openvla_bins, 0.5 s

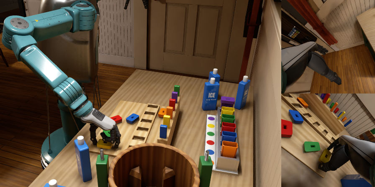R -118 170 946, 0 88 48, 97 11 -21, 40, tips 15 9 124, 15 84 125, 6 43 74. L -27 -493 1583, 0 88 48, -98 9 -16, 96, tips 15 12 123, 21 -106 124, 4 -106 125. Base. Camera 628, 0 -88 -48

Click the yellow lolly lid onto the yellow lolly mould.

128 128 128 128 128 128 79 128 134 128 128 121 128 128 128 128 128 128 128 128 128 128 255 128 128 128 128 128 128 128 128 128 128 128 128
